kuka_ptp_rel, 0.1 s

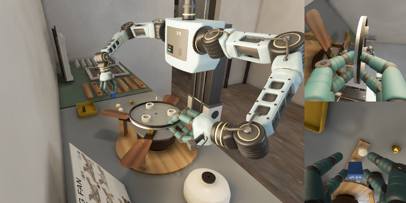R joints 84 69 -108 105 -85 64 9, 411 -283 119, -9 20 -98, -91 -41 0, 43, tips 19 -30 131, 19 30 131, -19 21 133, -19 -21 133. L joints 53 101 -85 84 1 82 -119, 371 430 296, 36 -91 -23, 8 -21 97, 0, tips 19 10 129, 19 -5 130, -19 -7 129, -19 9 130. Torso joints 801. Base. Camera 645 859 631, -37 -81 -46, -91 42 -1

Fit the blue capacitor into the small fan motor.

R: PTP_REL {A1 2.99, A2 -1.93, A3 -1.48, A4 2.80, A5 -0.24, A6 -0.27, A7 7.30}
R: GRIP(43.0)
L: PTP_REL {A1 0.03, A2 0.05, A3 0.05, A4 0.02, A5 -0.02, A6 0.03, A7 0.09}
